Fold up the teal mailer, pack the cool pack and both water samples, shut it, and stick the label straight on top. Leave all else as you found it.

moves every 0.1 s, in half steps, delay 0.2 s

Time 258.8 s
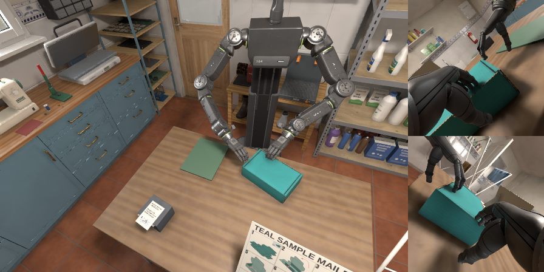C545 R528724430525591467556459428065t513499605i517579605m503573606r489581603l477580590e483670526 L568726431470592476573538557059t513496604i518424605m503425604r490425602l477424591e661668485

R503434562493528492500t500503500i500495500r500496500l500496500e472520584 L524442495506510492500t501485499i500508500m500504500r500505500l500504500
R503428575493538492500t500503500r500497500l500499500e504570624 L544438505506504492500t500499500i500499500m500501500r500501500l500502500e538414469
R488420589495548496500t500507500i500495500m500495500r500495500l500496500e518582642 L568434519508496493500t500499500i500502500m500505500r500504500l499504500e563424493
R464418603503550502500t500509500i500495500l500496500e508552636 L600434540508484493500t499497500i500504499m500505500r500505500l499505500e594438525
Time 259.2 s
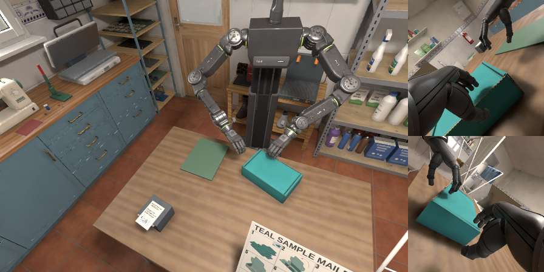C545 R527716437522590463547457423048t513508605i517569605m503568605r489570603l477571592e474664533 L570720429473594480577534554044t513486604i518430606m503429605r490431602l478429592e663660480

R445424619517544508500t500504500i500495500m500495500r500495499l500496500 L629434558508474493500t500496500i500510500
R434432633533534513500t500504500i500495500m500496500r500496499l500496500 L648436569506468495500t500496500i500505500m500505500r500505500l500505500
R438446629539522515500t500505499i500497500m500499500r500497500 L657436574506464495500t500497500i500505500m500505500
R456466592532512511500t500500499i501499500m500499500r500499500l499500500 L661436576506462495500t500499500i500501500m501500500
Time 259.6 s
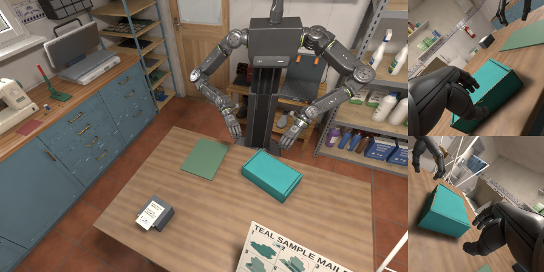C545 R523704453513591462528459413035t513515605i517564605m503563605r489564602l477566592e475673554 L586710435478596482573529562038t513485604i518435605m503434605r490435602l477434592e676650482

R476484552t500505499i500497500m500499500r500499500l500499500 L642442567505464494500t501489498i500507499m500502499
Rt500499500i500499500 L599460548t500501500i500501500m501500500
Lt500492498i500505499m500504499
R498500503i500501500 Lt499504501i500499501m500502501
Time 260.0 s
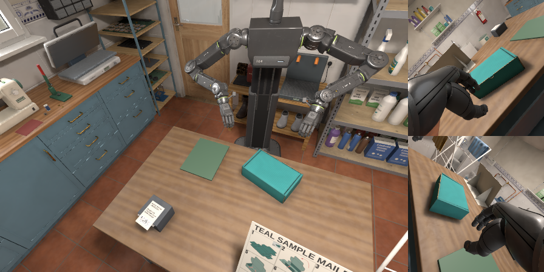C545 R516698467506597475523474406029t513519604i517560605m503561605r489562602l477564592e467664563 L609700445484597480560525576028t513479604i518440605m503437605r490438602l477437592e695641497

hold
Li500498500
hold
hold
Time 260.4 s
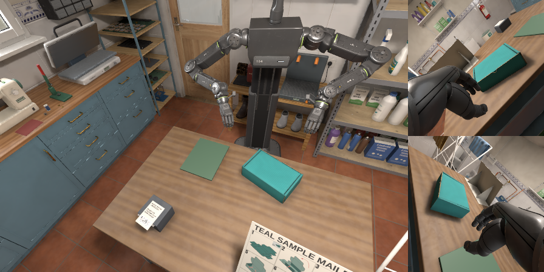C545 R516698467505597476523476406030t513518604i517561605m503561605r489562602l477563592e467663563 L614699447486597481558524578029t512481604i518440606m503439605r490438602l477437592e699638502

hold
L502498504
L502498504
hold
hold
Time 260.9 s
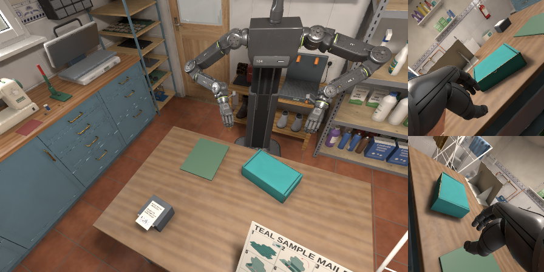C545 R516698468505597476523476406030t513518604i517561605m503561605r489562602l477563592e467663563 L614699447486597481558524578030t512482605i518439605m503439606r490438602l477437592e700638502

hold
B500499500
B498496502
B496491505
B493486509
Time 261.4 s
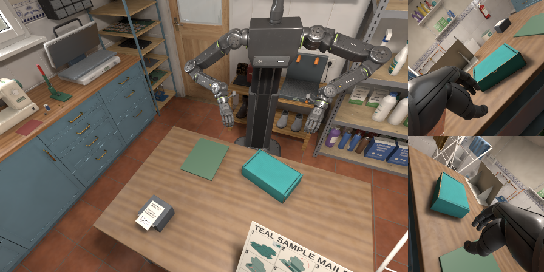C545 R516698468505597476523476406030t513518604i517561605m503561605r489562602l477563592e467663563 L614699447486597481558524578030t512482605i518439605m503439606r490438602l477437592e700638503

B491481512
B489475515
B487470518
B484465521
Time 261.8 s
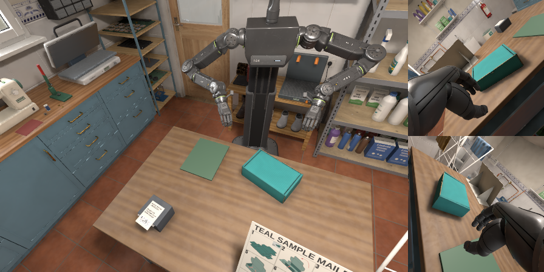C545 R513698470506597476525476406030t513518604i517561605m503561605r489562602l477563592e462663564 L612699453486597480556524579030t512482605i518439605m503439606r490438602l477437592e697638509

B482461524
B481456527
B479452529
B477448531
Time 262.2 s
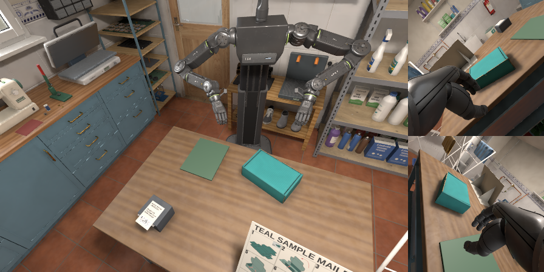C545 R506698475507597477531476408030t513518604i517561605m503561605r489562602l477563592e450663565 L605699464487597479551524583030t512482605i518439605m503439606r490438602l477437592e687638524

B476445534
B475442536
B474439537
B472436538
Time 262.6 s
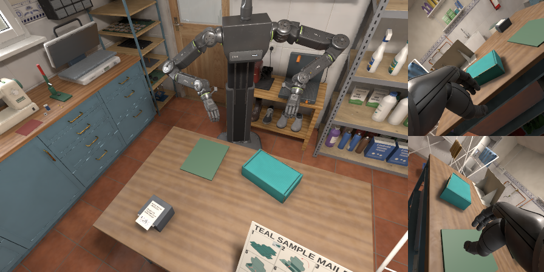C545 R495698481510597478540476412030t513518604i517561605m503561605r489562602l477563592e431663566 L595698480489597478542524587030t512482605i518439605m503439606r490438602l477437592e671638547

B471433540
B471432541
B471431542
B470430543
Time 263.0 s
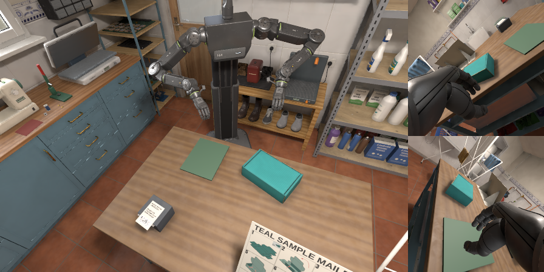C545 R481698488512597479550476417030t513518604i517561605m503561605r489562602l477563592e408663565 L580699498492597477532524591030t512482605i518439605m503439606r490438602l477437592e649638572

B470429543
B470429543
B470429542
B470430542
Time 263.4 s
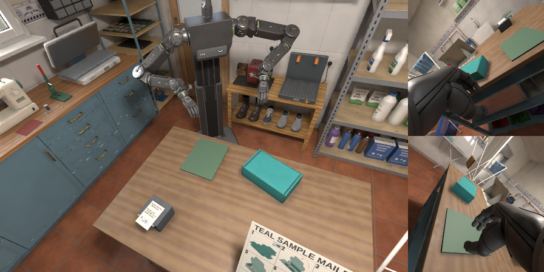C545 R465698493515597481560476424030t513518604i517561605m503561605r489562602l477563592e384663560 L562699515495597476521524595030t512482605i518439605m503439606r490438602l477437592e621638598

B471432541
B472434540
B473436539
B473438538
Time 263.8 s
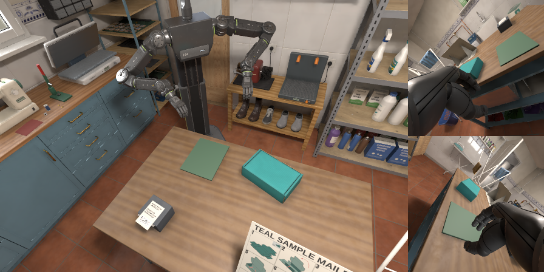C545 R448698496517597482568476431030t513518604i517561605m503561605r489562602l477563592e359663553 L542698530498597476509524597030t512482605i518439605m503439606r490438602l477437592e591638619

B474440536
B475444534
B477447532
B479451530
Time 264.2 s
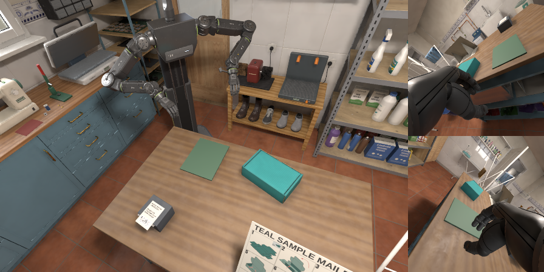C545 R433698497519597484576476439030t513518604i517561605m503561605r489562602l477563592e339663543 L523698541501597476498524597030t512482605i518439605m503439606r490438602l477437592e561638635

B481455527
B482460524
B484465521
B486470519
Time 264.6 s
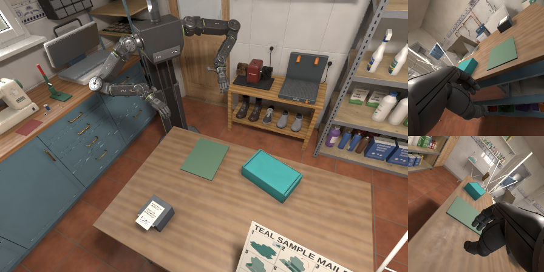C545 R422698496520597486580476446030t513518604i517561605m503561605r489562602l477563592e323663534 L508698547503597476490524597030t512482605i518439605m503439606r490438602l477437592e536638645

B488474516
B490479513
B493485509
B496490506
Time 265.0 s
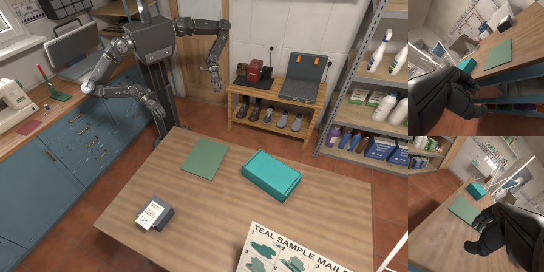C545 R415698495521597487583476450030t513518604i517561605m503561605r489562602l477563592e313663528 L498698551504597476485524596030t512482605i518439605m503439606r490438602l477437592e520638651

hold
B499498502
B499496502
B499492504
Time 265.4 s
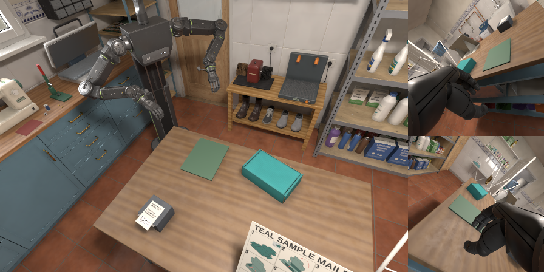C545 R413698495521597488584476451030t513518604i517561605m503561605r489562602l477563592e310663525 L495698552504597476484524596030t512482605i518439605m503439606r490438602l477437592e514638652

B499489506
B498485509
B497481511
B497477513
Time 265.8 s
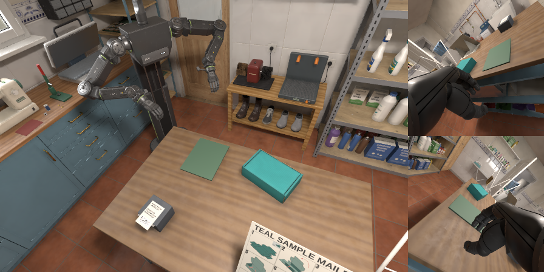C545 R412698494521597488585476453030t513518604i517561605m503561605r489562602l477563592e308663523 L493699552505597476482524595030t512482605i518439605m503439606r490438602l477437592e511638653

B496474515
B496471517
B496468518
B495464520
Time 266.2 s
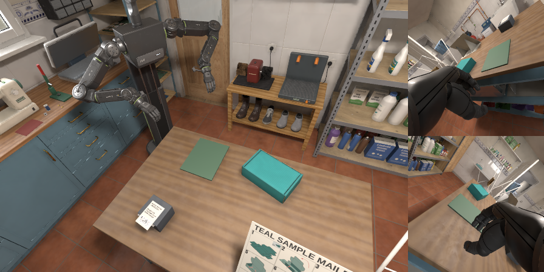C545 R408698490521597489586476456030t513518604i517561605m503561605r489562602l477563592e304663516 L487699552505597476478524595030t512482605i518439605m503439606r490438602l477437592e502638653

B495461522
B495458524
B494455526
B493452528
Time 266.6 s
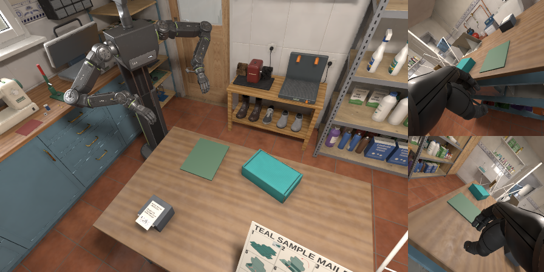C545 R401698484522597490589476461030t513518604i517561605m503561605r489562602l477563592e297663504 L477699551507597477473524593030t512482605i518439605m503439606r490438602l477437592e486638652

B494449529
B494447530
B493444532
B492442533
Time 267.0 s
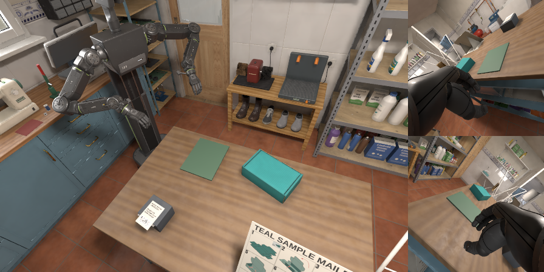C545 R394698476523597492592476469030t513518604i517561605m503561605r489562602l477563592e288663488 L463698548509597477465524591030t512482605i518439605m503439606r490438602l477437592e465638650

B493439535
B493437536
B492435537
B492434537
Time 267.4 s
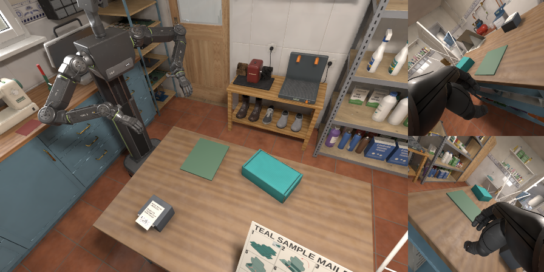C545 R386698465524597494594476478030t513518604i517561605m503561605r489562602l477563592e279663467 L448698544511597478456524587030t512482605i518439605m503439606r490438602l477437592e440638646

B492432539
B492430540
B492429540
B492428541
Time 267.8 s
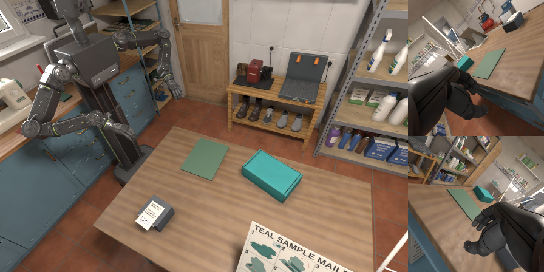C545 R378698452524597497596476489030t513518604i517561605m503561605r489562602l477563592e272663442 L431699537513597480447524581030t512482605i518439605m503439606r490438602l477437592e412638637

B492427542
B491426542
B491426542
B492426542
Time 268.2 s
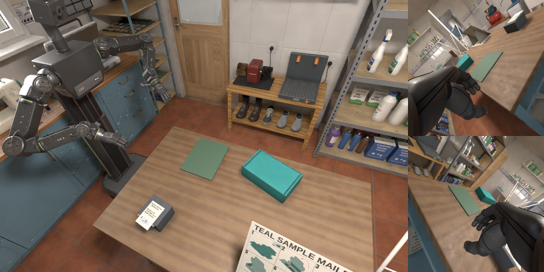C545 R371698436524597500597476500030t513518604i517561605m503561605r489562602l477563592e268663414 L413698527516597482438524574030t512482605i518439605m503439606r490438602l477437592e383638625

B492425543
B491425543
B491425543
B492425542
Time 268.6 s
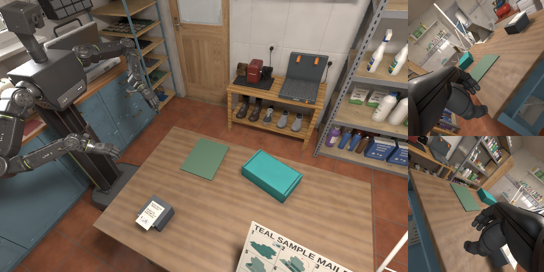C545 R366698420524597503596476513030t513518604i517561605m503561605r489562602l477563592e266663385 L397699515518597484429524566030t512482605i518439605m503439606r490438602l477437592e355638609

B492426542
B492427542
B492427542
B492428541
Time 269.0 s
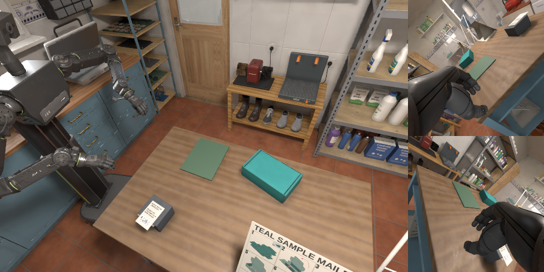C545 R363698403524597506594476524030t513518604i517561605m503561605r489562602l477563592e268663356 L382698501520597486421524557030t512482605i518439605m503439606r490438602l477437592e328638589

B491430540
B492431539
B492432538
B492434538
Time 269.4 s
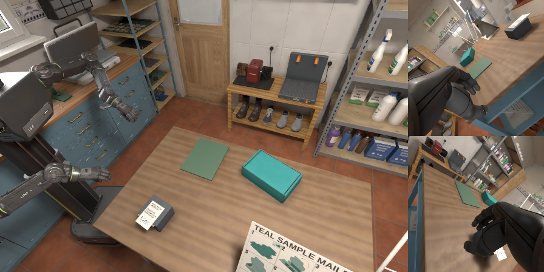C545 R363698386523597509590476535030t513518604i517561605m503561605r489562602l477563592e274663328 L369698486521597489415524547030t512482605i518439605m503439606r490438602l477437592e305638566

B492436537
B493438535
B493440534
B493442533
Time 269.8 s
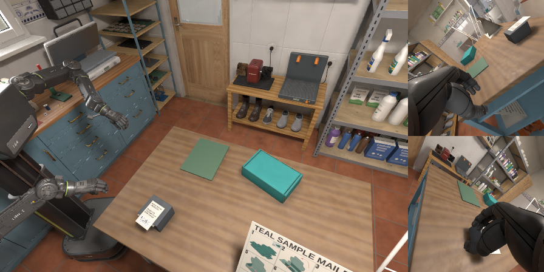C545 R364698371522597511586476545030t513518604i517561605m503561605r489562602l477563592e282663303 L359698471522597491410524537030t512482605i518439605m503439606r490438602l477437592e287638544

B493445532
B493448530
B494450528
B494453527
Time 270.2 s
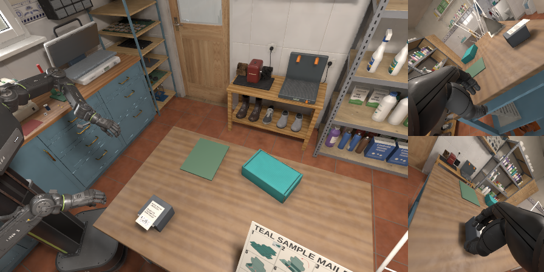C545 R366698358521597513581476553030t513518604i517561605m503561605r489562602l477563592e292663282 L352698457523597493407524528030t512482605i518439605m503439606r490438602l477437592e273638522

B495456525
B495459523
B495462522
B495465520
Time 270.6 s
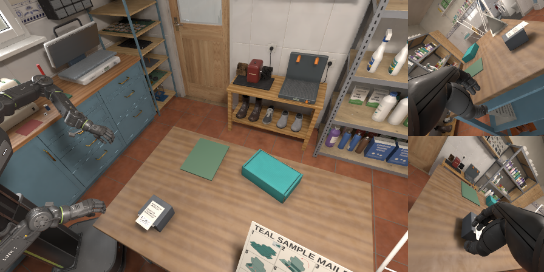C545 R369698348520597515577476559030t513518604i517561605m503561605r489562602l477563592e301663266 L347698445524597495405524521030t512482605i518439605m503439606r490438602l477437592e263638504

B495468518
B496472516
B497475514
B497479512
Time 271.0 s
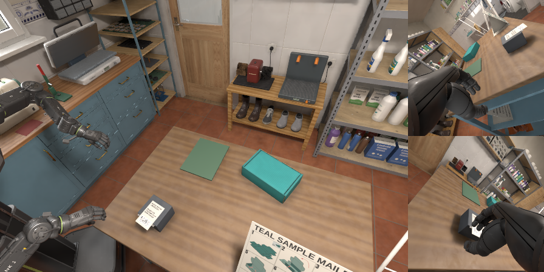C545 R371698340519597516573476563030t513518604i517561605m503561605r489562602l477563592e308663254 L344698436524597496404524516030t512482605i518439605m503439606r490438602l477437592e257638489

B497482510
B498486508
B499490506
B499494504
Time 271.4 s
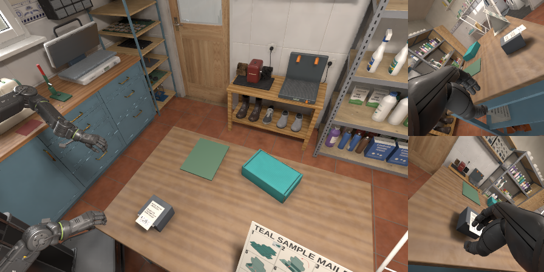C545 R373698336518597516571476566030t513518604i517561605m503561605r489562602l477563592e313663247 L343698431524597497404524513030t512482605i518439605m503439606r490438602l477437592e253638480

hold
hold
hold
R522516494520492490500
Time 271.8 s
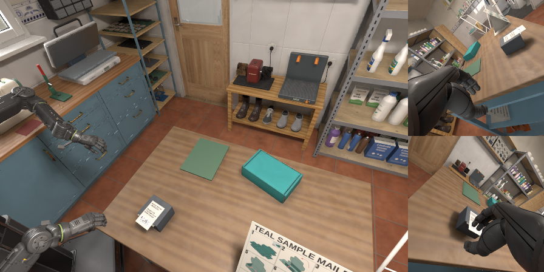C545 R374698335518597517571476567030t513518604i517561605m503561605r489562602l477563592e315663245 L342698430524597497404524512030t512482605i518439605m503439606r490438602l477437592e252638477

R547536488538484479500
R567550481554476471500
R576556479563476467500
R583558473565478464500
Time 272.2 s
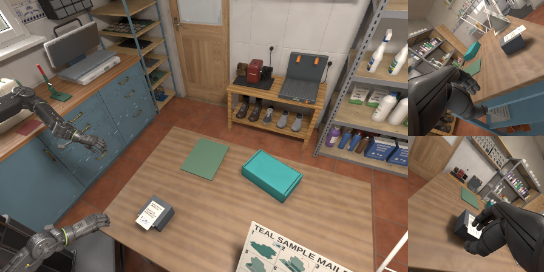C545 R378701335522594528566465567030t513518604i517561605m503561605r489561602l477563592e314662244 L342699430524597497404524512030t512482605i518439605m503439606r490438602l477437592e252638477

R588558469566480462500
R588558469566478462500
R580560477562476464500
R564568501554478468500
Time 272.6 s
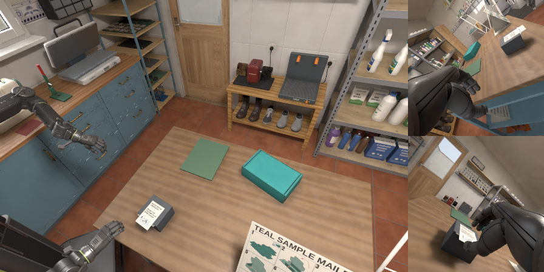C545 R391710333533573560548432556030t513518604i517561605m503561605r489561602l477563592e321658245 L342698430524597497404524512030t512482605i518439605m503439606r490438602l477437592e252638477

R549572522543486473500
R527558528529492482500
R510534523516498489500
hold
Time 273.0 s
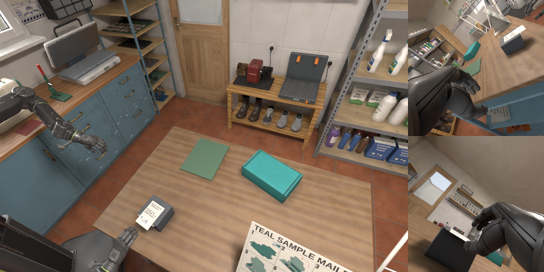C545 R402720333536546581529412537030t513518604i517561605m503561605r489561602l477563592e331669264 L342698430524597497404524512030t512482605i518439605m503439606r490438602l477437592e252638477

R498504503
hold
hold
R507500510t500502500i500498500m500498500r500498500l500499500
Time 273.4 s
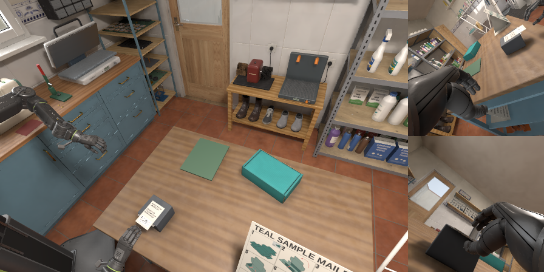C545 R403722335536541583526409534030t513518604i517561605m503561605r489561602l477563592e333675275 L342698430524597497404524512030t512482605i518439605m503439606r490438602l477437592e252638477

R514502521i500499500m501500500r500496500l500495500
R520502530t500509499i500496500m500498500
R520502533t500503500m500497500l500497500
R522502534t500505499i500496499m500498500
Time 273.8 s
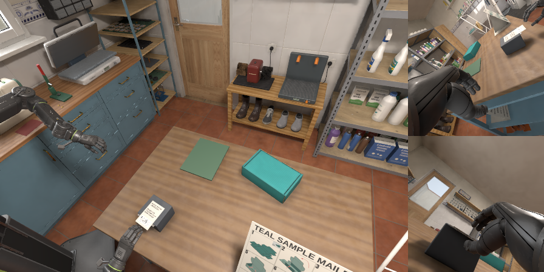C545 R405723337537541583526409533028t513519604i517560605m504560605r489559602l477561592e334675277 L342698430524597497404524512030t512482605i518439605m503439606r490438602l477437592e252638477

R522502531t500499501i500499500
R516500522t500504500i500497500m500499500
Rt501511497i500494499m500497499
Rt500498500i500501500m500499500
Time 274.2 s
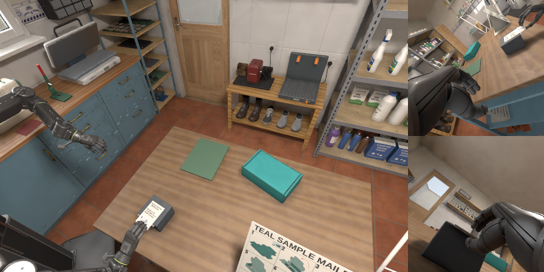C545 R408724342536541583526409533021t513523604i517556605m504558605r489558602l477559592e336676286 L342698430524597497404524512030t512482605i518439605m503439606r490438602l477437592e252638477

Rt499498501i500499501m500498501r500498500l500497500
Rt499498502i500498501m500497501r500496500l500495500
Rm500495500r500496500l500495500
Rt500504500i500494500m500494500r500495500l500495500
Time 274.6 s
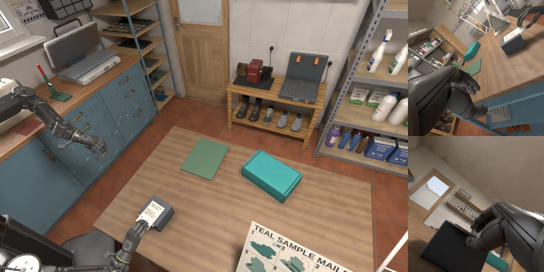C545 R409724343537541583526409534017t513525604i517554606m504556605r489556602l477557592e337676290 L342698430524597497404524512030t512482605i518439605m503439606r490438602l477437592e252638477

R497498500t500505500i500494500m500495500r500496500l500495500
Rt500505500i500494500m500495500r500495500l500495500
Rt500504500i500493500m500494500r500495500l500494500
Rt500505500m500495500r500495500l500494500
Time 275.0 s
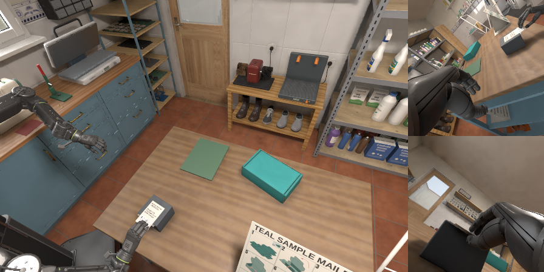C545 R409724343537542583526410534005t513530605i517547606m504549606r489551602l477551592e337676290 L342699430524597497404524512030t512482605i518439605m503439606r490438602l477437592e252638477

R497496498t500503500i500497499r500495500l500495500
R495482496504500498500t501510496i500495498m500498498r500492500l500494500
R495466494506500495500t502518492i499491496m500496497
R493450492510500493500t503524488i499489495m500495496r501496498
